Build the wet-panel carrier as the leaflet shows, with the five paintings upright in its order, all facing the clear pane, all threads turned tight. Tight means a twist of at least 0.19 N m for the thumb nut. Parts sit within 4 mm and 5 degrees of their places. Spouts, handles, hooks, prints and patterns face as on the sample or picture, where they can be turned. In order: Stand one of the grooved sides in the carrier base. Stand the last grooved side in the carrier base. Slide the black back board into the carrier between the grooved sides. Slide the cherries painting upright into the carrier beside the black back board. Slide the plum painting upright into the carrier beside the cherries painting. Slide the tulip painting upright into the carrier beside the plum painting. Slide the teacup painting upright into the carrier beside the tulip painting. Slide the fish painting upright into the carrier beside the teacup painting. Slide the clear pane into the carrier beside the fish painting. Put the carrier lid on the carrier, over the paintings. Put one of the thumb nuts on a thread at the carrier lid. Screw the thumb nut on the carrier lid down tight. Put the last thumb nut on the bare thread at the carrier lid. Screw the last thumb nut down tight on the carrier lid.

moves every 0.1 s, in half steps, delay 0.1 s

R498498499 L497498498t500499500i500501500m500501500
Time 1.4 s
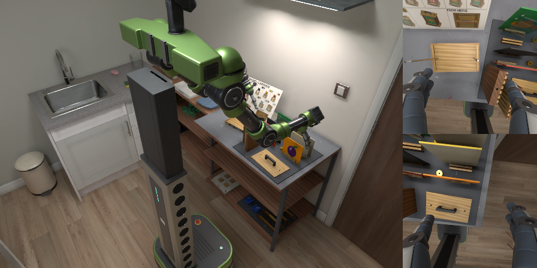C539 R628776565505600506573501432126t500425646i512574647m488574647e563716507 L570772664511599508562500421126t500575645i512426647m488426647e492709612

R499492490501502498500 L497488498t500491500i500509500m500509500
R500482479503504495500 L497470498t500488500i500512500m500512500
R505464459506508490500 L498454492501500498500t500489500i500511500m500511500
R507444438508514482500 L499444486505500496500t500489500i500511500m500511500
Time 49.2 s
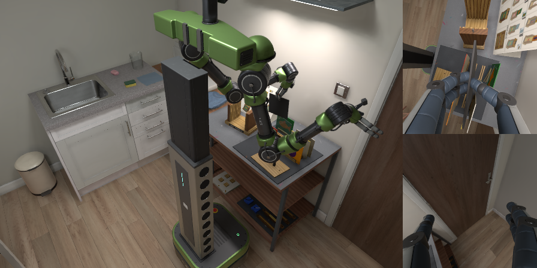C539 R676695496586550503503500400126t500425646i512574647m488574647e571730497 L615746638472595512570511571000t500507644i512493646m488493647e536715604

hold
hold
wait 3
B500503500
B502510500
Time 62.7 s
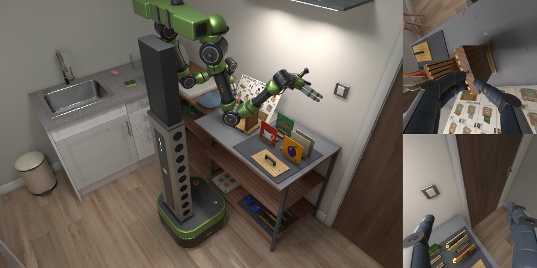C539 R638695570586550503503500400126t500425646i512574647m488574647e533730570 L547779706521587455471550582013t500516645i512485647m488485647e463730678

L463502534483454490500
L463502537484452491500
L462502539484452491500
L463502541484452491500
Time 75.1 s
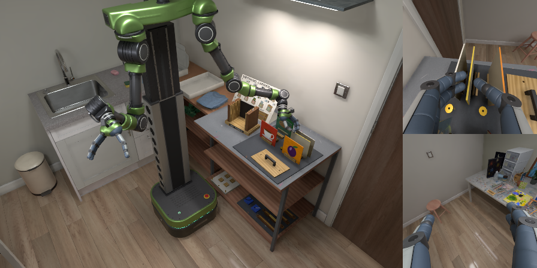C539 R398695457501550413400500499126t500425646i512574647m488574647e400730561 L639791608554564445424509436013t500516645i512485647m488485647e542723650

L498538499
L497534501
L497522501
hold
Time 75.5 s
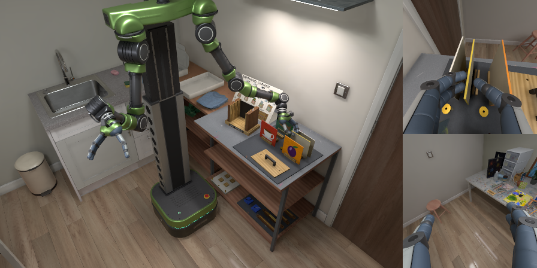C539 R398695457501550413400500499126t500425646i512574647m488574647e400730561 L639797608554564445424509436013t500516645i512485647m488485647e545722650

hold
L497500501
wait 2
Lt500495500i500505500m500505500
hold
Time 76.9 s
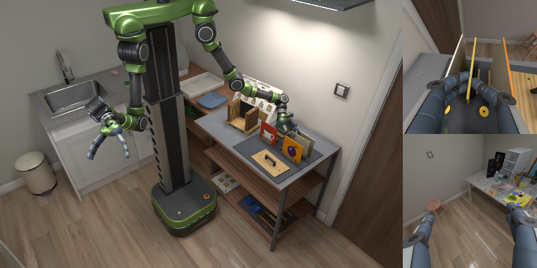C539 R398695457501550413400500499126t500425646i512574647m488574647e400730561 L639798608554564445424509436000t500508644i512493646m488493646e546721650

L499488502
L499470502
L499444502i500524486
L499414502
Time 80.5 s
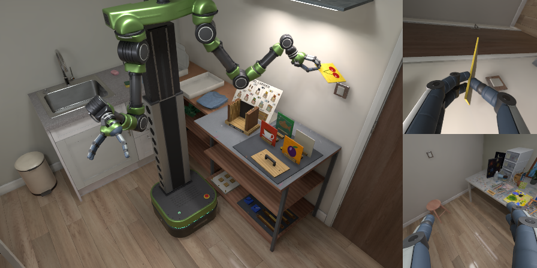C539 R398695457501550413400500499126t500425646i512574647m488574647e400730561 L661690629586526456484595526000t500507644i512493646m488493646e552717649

L494472527545514481500
L493478528545514484500
L491482529546514487500
L491488529547514490500
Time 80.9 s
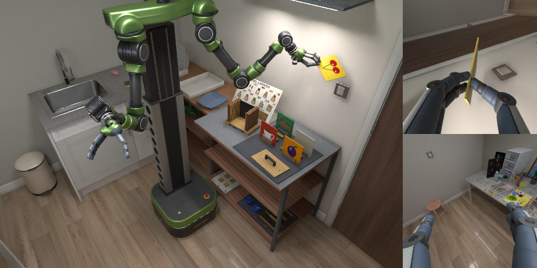C539 R398695457501550413400500499126t500425646i512574647m488574647e400730561 L660686633585529456496587550000t500507644i512493646m488493646e553717649

L488494530548516492500
L485500531548516497500
L482506531548516499500
L480510532549514502500
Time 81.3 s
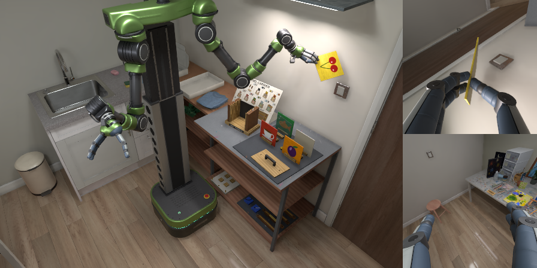C539 R398695457501550413400500499126t500425646i512574647m488574647e400730561 L658686637582538457504570571000t500507644i512493646m488493646e554716649

L477516533549514507500
L475524532547514510500
L474530531548514513500
L471534532546514516500
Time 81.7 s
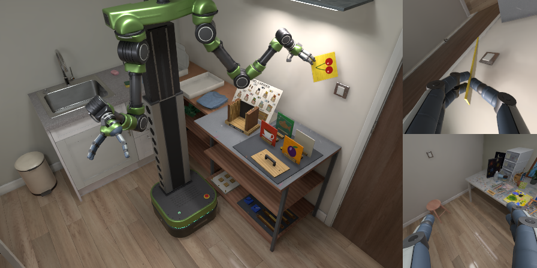C539 R398695457501550413400500499126t500425646i512574647m488574647e400730561 L655690643577552463508549587000t500507644i512493646m488493646e553717649

L468536533545514518500
L465538533543516522500
L464542532542516523500
L460546530541516525500
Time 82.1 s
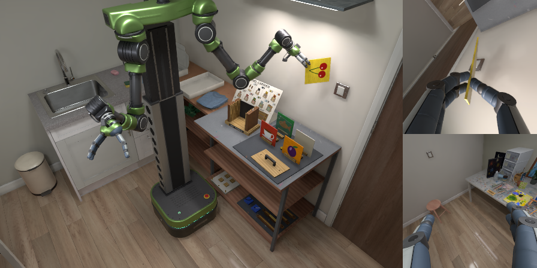C539 R398695457501550413400500499126t500425646i512574647m488574647e400730561 L650697648567568472512527595000t500507644i512493646m488493646e552718649

L457548531539516529500
L454550529538516530500
L452552528536516534500
L450556527533516535500
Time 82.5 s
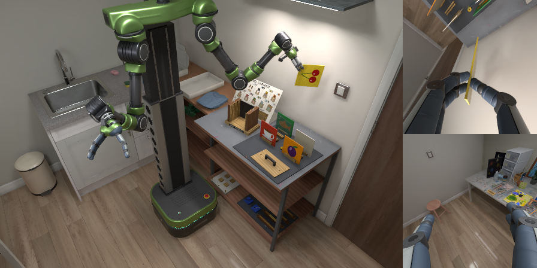C539 R398695457501550413400500499126t500425646i512574647m488574647e400730561 L643706653553583483518509598000t500507644i512493646m488493646e550719648

L450556527532516536500
L448556528530516537500
L446554527529516539500
L444552526528516541500
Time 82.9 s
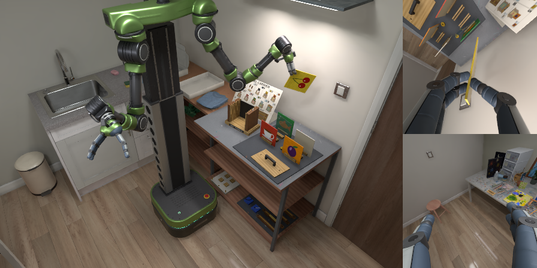C539 R398695457501550413400500499126t500425646i512574647m488574647e400730561 L634715657533594494527496596000t500507644i512493646m488493646e547721647

L442550525525516541500
L442550522524516543500
L440548521524516543500t500474484i500525485m500525485
L440546521522516542500
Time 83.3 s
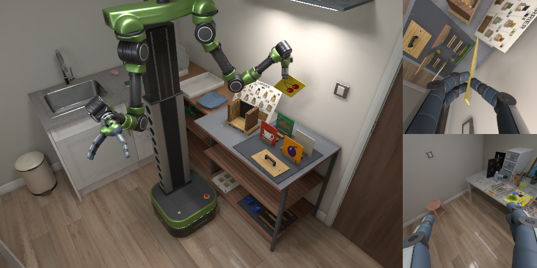C539 R398695457501550413400500499126t500425646i512574647m488574647e400730561 L625724661511599506537490592000t500507644i512493646m488493646e544722647

L438542521521516544500
L437542522519516545500
L437540522519516545500
L438540521519516545500
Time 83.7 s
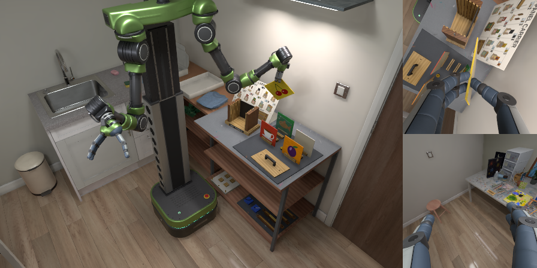C539 R398695457501550413400500499126t500425646i512574647m488574647e400730561 L614731665488598518547490587000t500507644i512493646m488493646e540724646

L436540520518516546500
L435538519518516546500
L446530515513514539500
L465518510509510525500
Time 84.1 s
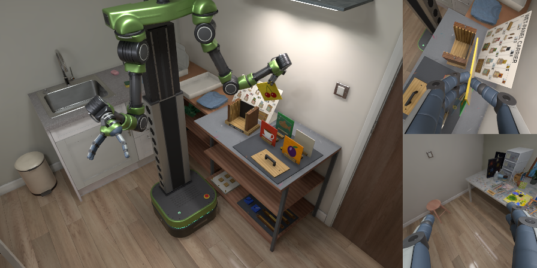C539 R398695457501550413400500499126t500425646i512574647m488574647e400730561 L605736668468591528556494583000t500507644i512493646m488493646e537725646

hold
hold
L496500503500500500500
hold
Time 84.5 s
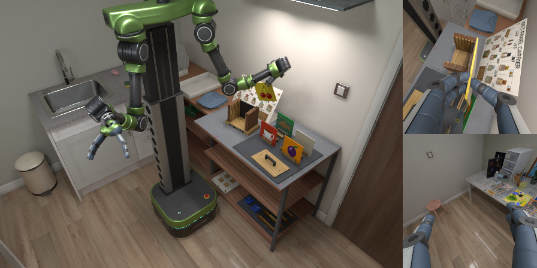C539 R398695457501550413400500499126t500425646i512574647m488574647e400730561 L602738669462587532559497581000t500507644i512493646m488493646e535726646

L495500502502500501500
L478510506504504514500
L459522512509508528500
L443530516513512539500
L440532517513514542500
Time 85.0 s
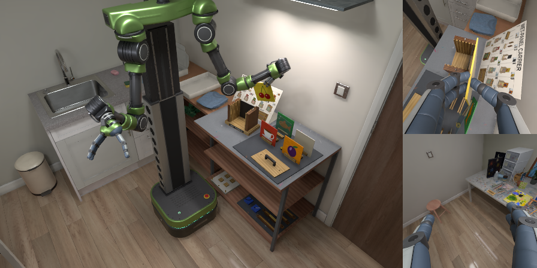C539 R398695457501550413400500499126t500425646i512574647m488574647e400730561 L598740670455582535561499579000t500507644i512493646m488493646e533727646

L448528515512512536500
L460520510509510528500
L476512507
hold
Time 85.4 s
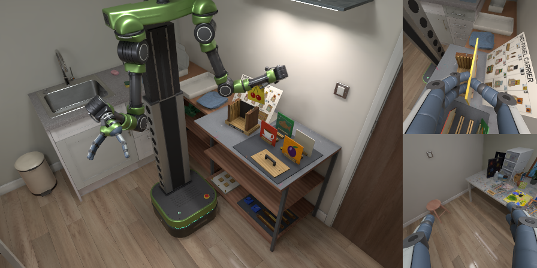C539 R398695457501550413400500499126t500425646i512574647m488574647e400730561 L590744672443570544566507575000t500507644i512493646m488493646e528729646

hold
hold
hold
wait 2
L488498509
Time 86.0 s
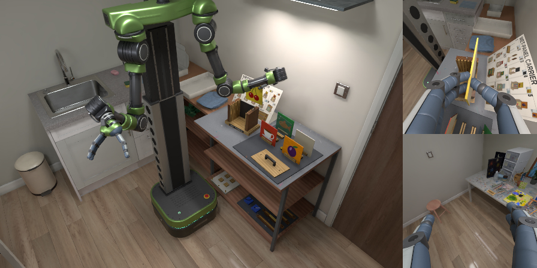C539 R398695457501550413400500499126t500425646i512574647m488574647e400730561 L589744672442568544566507575000t500507644i512493646m488493646e528729646

L478498520503498499500
L460496535506496497500
L448496544507494495500
L448504544507494495500
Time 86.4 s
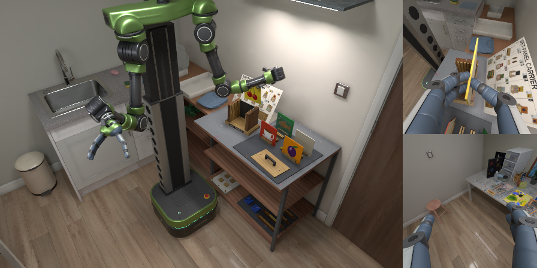C539 R398695457501550413400500499126t500425646i512574647m488574647e400730561 L585744676443568545565504576000t500507644i512493646m488493646e523730647

L456514537506494494500
L473524524
L486528513t500474485i500526484
L495522504502500501500
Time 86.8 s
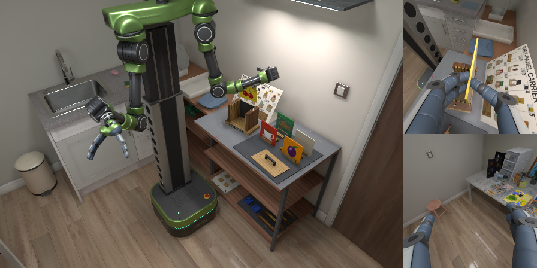C539 R398695457501550413400500499126t500425646i512574647m488574647e400730561 L579747681443569545563501578000t500507644i512493646m488493646e517732648

L499514502
L499504502
hold
hold
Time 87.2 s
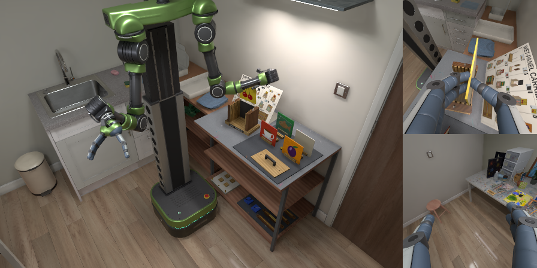C539 R398695457501550413400500499126t500425646i512574647m488574647e400730561 L579749681443568546563501577000t500507644i512493646m488493646e516732648

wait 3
L499510502497500498500
L496518503496500495500
L496524503
L495522504
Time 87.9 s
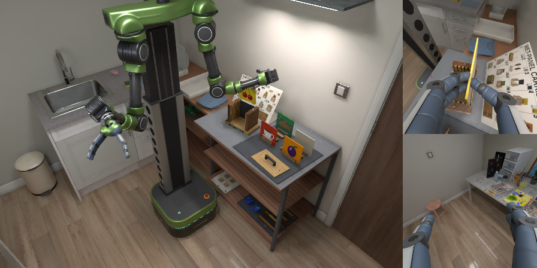C539 R398695457501550413400500499126t500425646i512574647m488574647e400730561 L579750681444570545563501577000t500507644i512493646m488493646e515732649

L495518504498502499500
L494514506
L494514506
L494516506
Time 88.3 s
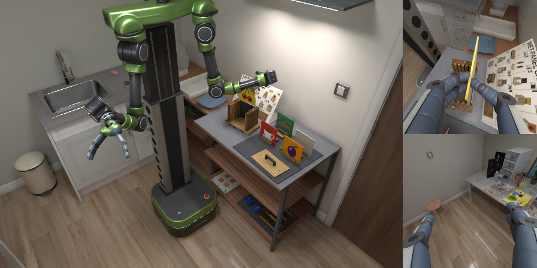C539 R398695457501550413400500499126t500425646i512574647m488574647e400730561 L579753681445570545564501577000t500507644i512493646m488493646e514732649

L494522506
L493524508
L492522510
Lm500526484
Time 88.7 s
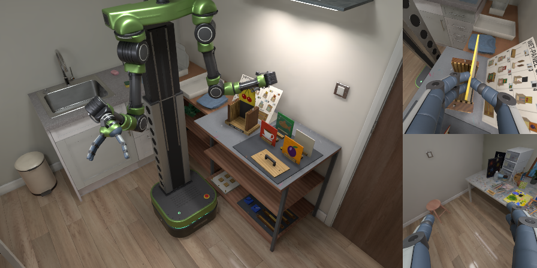C539 R398696457501550414400500499126t500425646i512574647m488574647e400730561 L578756681444570545564501577000t500507644i512493645m488493646e513732649

hold
hold
hold
hold
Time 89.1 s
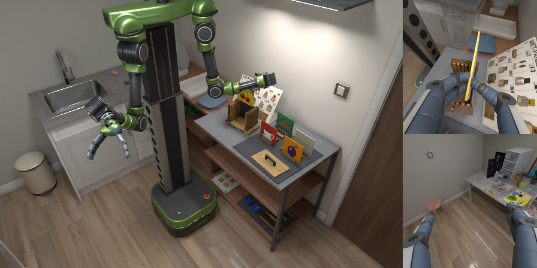C539 R398695457501550413400500499126t500425646i512574647m488574647e400730561 L578756682444570545564501577000t500507644i512494645m488493646e513732649

hold
Li500524486
hold
hold
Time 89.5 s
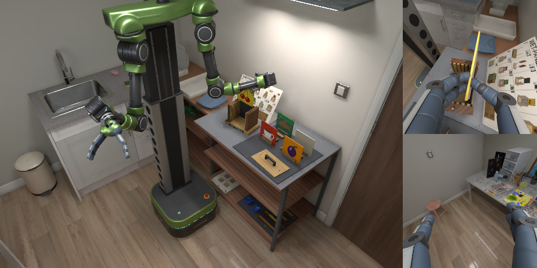C539 R398695457501550413400500499126t500425646i512574647m488574647e400730561 L578756682444570545564501577000t500507644i512493645m488493646e513732649

hold
L499494502
L499488502
L499482502
L501480503
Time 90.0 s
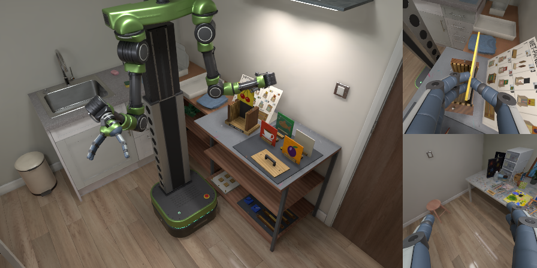C539 R398695457501550413400500499126t500425646i512574647m488574647e400730561 L578755682444570545564501577000t500507644i512493645m488493646e513732649

hold
hold
L499496502
hold
